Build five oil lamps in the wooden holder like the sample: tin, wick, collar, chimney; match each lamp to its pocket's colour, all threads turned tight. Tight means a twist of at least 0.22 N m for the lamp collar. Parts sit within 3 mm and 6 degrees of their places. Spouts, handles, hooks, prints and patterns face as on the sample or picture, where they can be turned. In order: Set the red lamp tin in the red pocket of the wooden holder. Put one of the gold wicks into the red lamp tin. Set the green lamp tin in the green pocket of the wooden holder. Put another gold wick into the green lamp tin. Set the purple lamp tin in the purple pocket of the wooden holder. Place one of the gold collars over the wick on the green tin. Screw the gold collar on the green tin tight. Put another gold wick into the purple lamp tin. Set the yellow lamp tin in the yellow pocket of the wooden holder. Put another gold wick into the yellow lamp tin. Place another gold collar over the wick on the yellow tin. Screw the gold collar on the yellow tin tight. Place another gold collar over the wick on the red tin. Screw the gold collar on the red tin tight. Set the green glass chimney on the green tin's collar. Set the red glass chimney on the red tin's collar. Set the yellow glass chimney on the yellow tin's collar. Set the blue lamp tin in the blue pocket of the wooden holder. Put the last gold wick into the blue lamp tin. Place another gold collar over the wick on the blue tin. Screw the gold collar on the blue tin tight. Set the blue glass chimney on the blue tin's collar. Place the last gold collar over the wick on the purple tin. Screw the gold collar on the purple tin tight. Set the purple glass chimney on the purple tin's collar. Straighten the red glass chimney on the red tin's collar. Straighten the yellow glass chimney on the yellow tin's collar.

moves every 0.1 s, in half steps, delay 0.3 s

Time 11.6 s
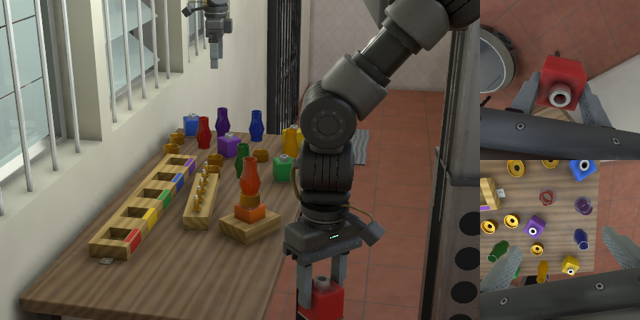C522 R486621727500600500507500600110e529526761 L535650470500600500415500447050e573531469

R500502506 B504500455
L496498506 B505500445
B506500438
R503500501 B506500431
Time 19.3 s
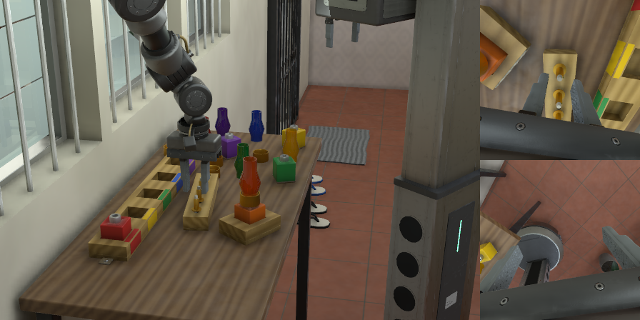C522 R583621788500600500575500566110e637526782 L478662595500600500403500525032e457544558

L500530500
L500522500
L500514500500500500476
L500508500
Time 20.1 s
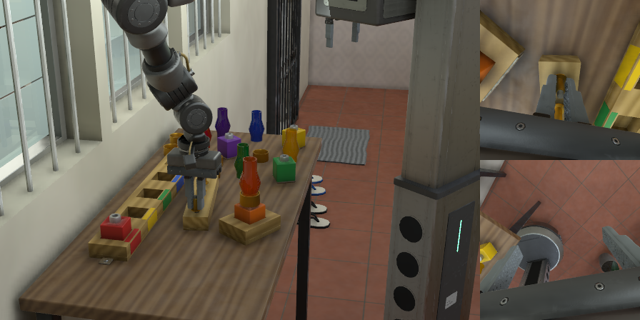C522 R583621788500600500575500566110e637526782 L478671595500600500403500525011e456551562

L500502500500500500490
hold
hold
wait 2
L500484500
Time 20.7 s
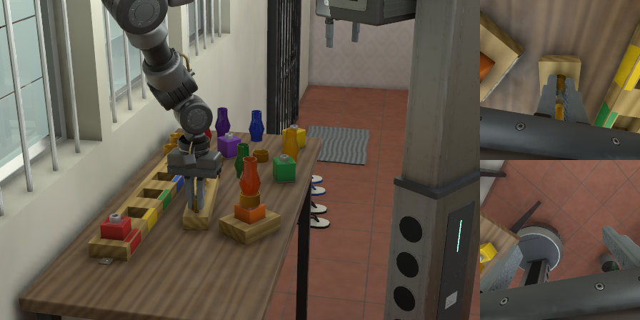C522 R583621788500600500575500566110e637526782 L478671596500600500403500525011e456551562

L500462500
L496430498
L490408493
L466412479
L443434462
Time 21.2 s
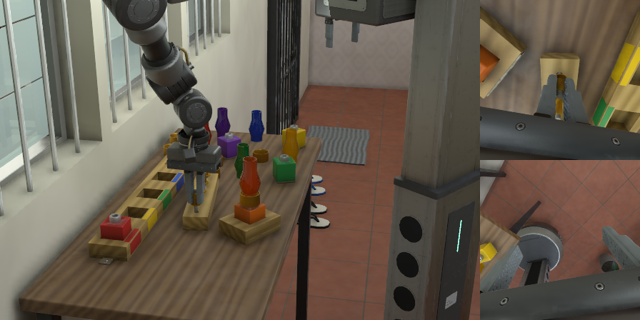C522 R583621788500600500575500566110e637526782 L478666596500600500403500525011e456549561

L419460446
L405480439
L401496435
L400504437
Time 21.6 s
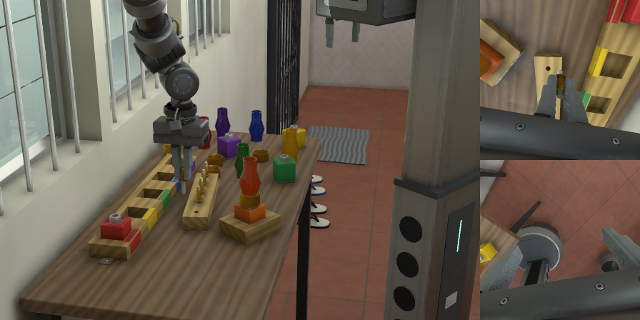C522 R583621788500600500575500566110e637526782 L470650590500600500403500525011e460536549

L405506439
L413506445
L437506460
L459504475
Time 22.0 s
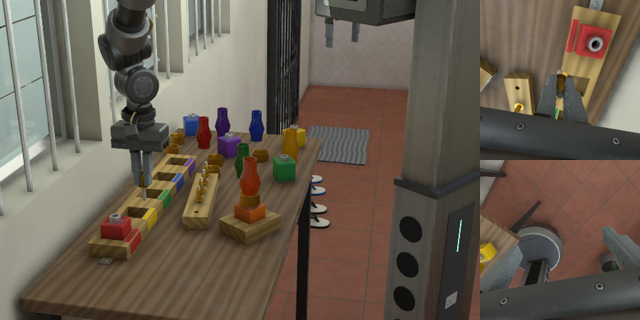C522 R583621788500600500575500566110e637526782 L452649579501600500403500525011e464531542

L481502488
hold
hold
hold
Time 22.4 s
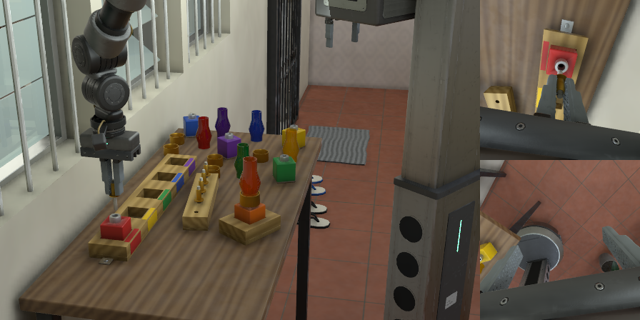C522 R583621788500600500575500566110e637526782 L438650570500600500403500525011e464531543

hold
L501508498
L504518497
L503530499
L500536500
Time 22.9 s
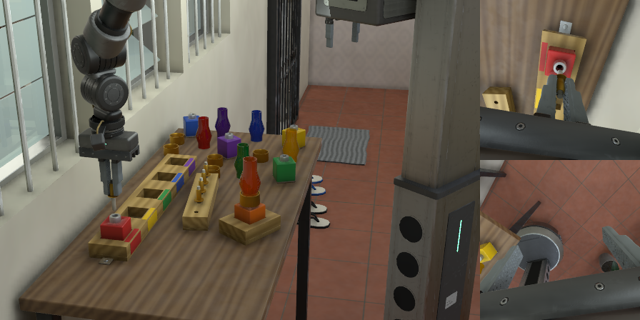C522 R583621788500600500575500566110e637526782 L438650570500600500403500525011e464531543

L500540500
L501536498497500501500
L500526500
L500516500e490506515
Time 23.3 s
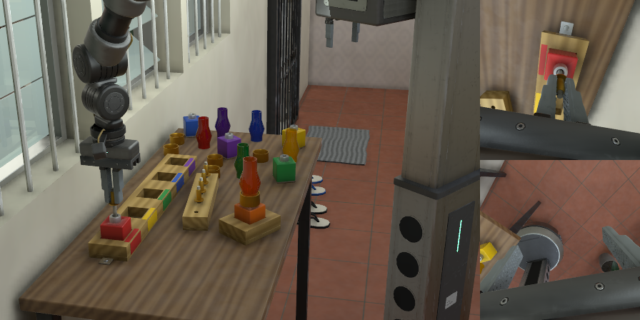C522 R583621788500600500575500566110e637526782 L438656569500600500403500525011e462534546

hold
hold
hold
hold
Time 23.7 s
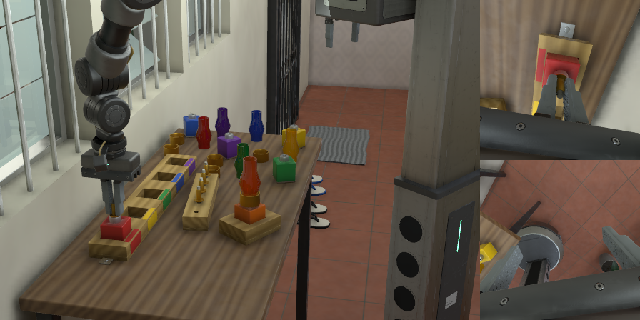C522 R583621788500600500575500566110e637526782 L438662569500600499403500525011e460537549

L500500500500500500515
hold
hold
hold
L500498500
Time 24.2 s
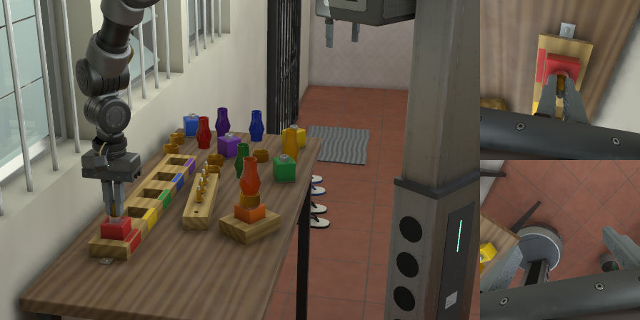C522 R583621788500600500575500566110e637526782 L438662569500600499403500525016e460537550

L500482500
L502462501
L504442502
L512432508500502500500
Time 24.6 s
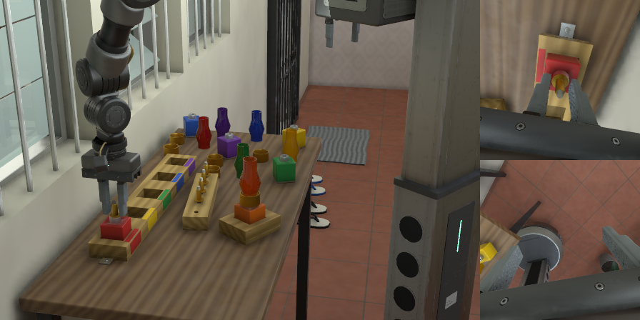C522 R583621788500600500575500566110e637526782 L438661569500600499403500525026e460537550

L532446530498508499500
L555470552498514499500
L571490573500522500500
L579502580500526500540
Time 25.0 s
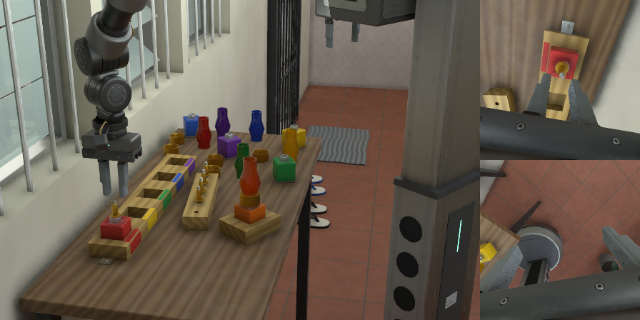C522 R583621788500600500575500566110e637526782 L440650570499600499403500526026e464531543

L582508581501530498540
L585510580501530498540
L585510580501530498540
L582512581500528500528e462538572
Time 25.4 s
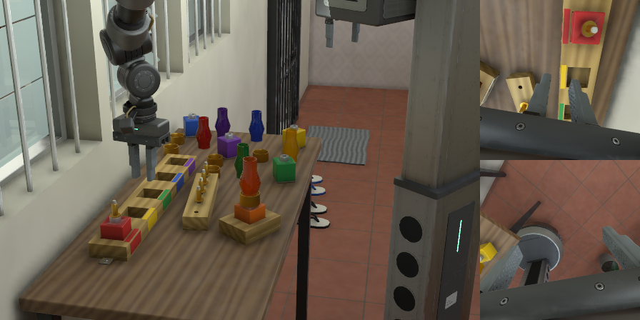C522 R583621788500600500575500566110e637526782 L454648585499600498409500541026e463531544

L582514581500528500500
L581512580500528500500
L585514580501530498500
L583514580501530498500
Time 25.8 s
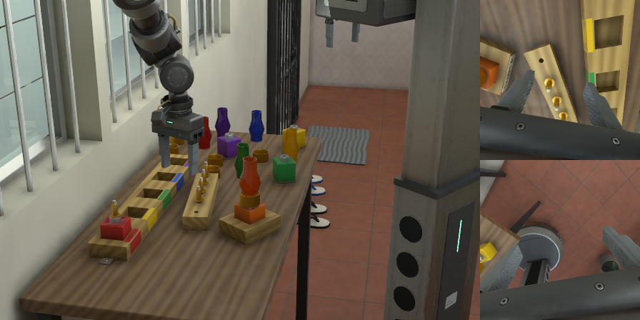C522 R583621788500600500575500566110e637526782 L471650601499600499419500559068e456538556

L585516580501530498500e483558637
L582514581500528500500e493558648
L581514583500528500500e507558656
L582516581500528500500e523556655
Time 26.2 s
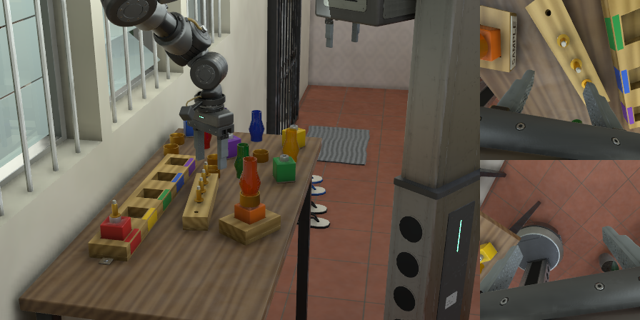C522 R583621788500600500575500566110e637526782 L488653618500600499433500575068e450550577

L585516580500530500500
L583516580500530500500
L583516580500530500500
L582516577498528499500
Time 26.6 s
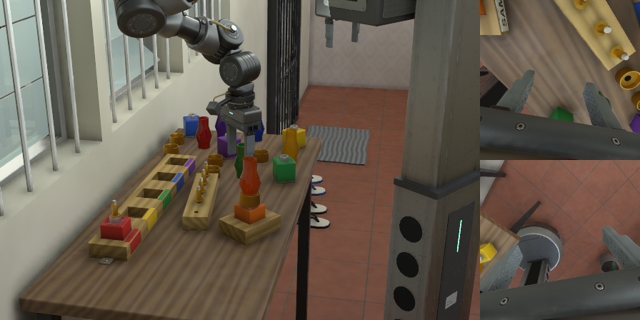C522 R583621788500600500575500566110e637526782 L503656632500600499448500585068e451562608

L579518575501528498500
L571518569501528498500e566520591
L549516549500522500500
L531512531500514500500
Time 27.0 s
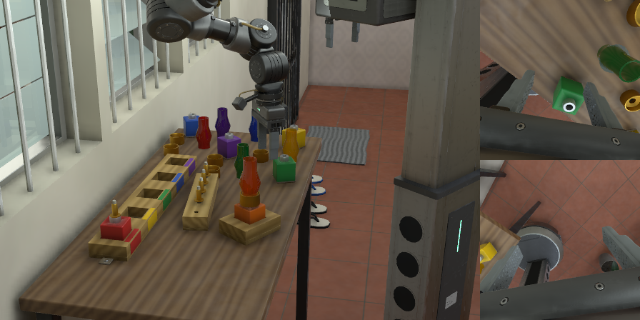C522 R583621788500600500575500566110e637526782 L522660651500600499469501595068e463570636

L514508512
hold
hold
hold
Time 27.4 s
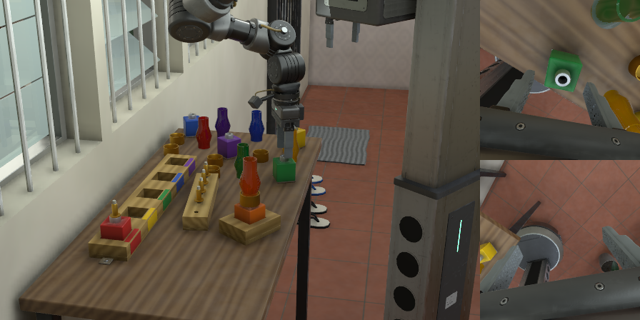C522 R583621788500600500575500566110e637526782 L531663660500600499482501598068e474574650

hold
L497504501
L494508504500498500500
L495514502
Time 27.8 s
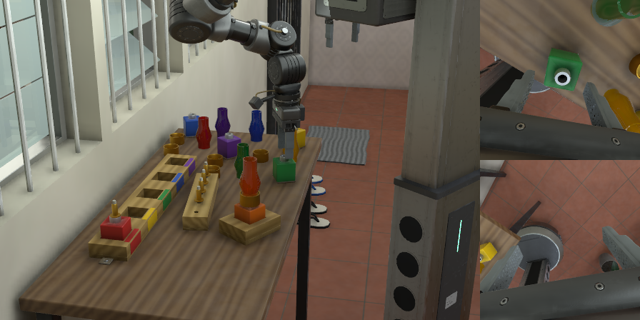C522 R583621788500600500575500566110e637526782 L532663660500600499482501598068e474574651

L497518501
L500526500
L500532500502500501500
L500534500
